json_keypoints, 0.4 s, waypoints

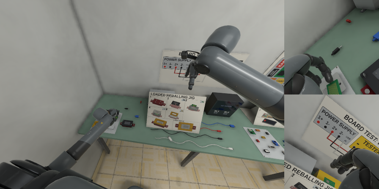R 597 -88 475, 0 0 -100, 100 0 0, 96, tips 17 -13 122, 29 106 123, 6 107 125, -18 107 121. L 525 382 52, 1 1 -100, -99 -10 -2, 25, tips 17 -18 108, 27 -75 109, 6 -44 67, -13 -41 60. Base. Camera 131 24 742, 72 22 -66, 29 -96 0
{"right": {"points": [597.1, -87.9, 595.0, 539.1, -87.9, 475.0, 655.1, -87.9, 474.9], "thumb": [16.9, -12.7, 121.9], "index": [29.1, 105.9, 123.5], "middle": [5.6, 107.0, 124.6], "ring": [-18.0, 106.8, 121.1]}, "left": {"points": [522.8, 380.4, 171.9, 502.0, 379.8, 51.6, 547.1, 384.4, 52.3], "thumb": [16.8, -17.5, 107.9], "index": [26.5, -74.7, 108.9], "middle": [5.6, -44.1, 67.3], "ring": [-13.4, -41.4, 59.9]}, "base": [0.0, 0.0, 0.000]}

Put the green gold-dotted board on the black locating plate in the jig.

{"right": {"points": [597.2, -87.9, 594.9, 539.2, -87.8, 474.9, 655.2, -87.9, 474.9]}, "left": {"points": [528.0, 347.4, 172.1, 516.3, 353.6, 51.9, 544.8, 343.2, 52.4], "thumb": [18.1, -20.8, 106.6], "index": [26.6, -71.1, 108.0], "middle": [5.6, -44.1, 67.2], "ring": [-13.2, -41.4, 59.8]}}
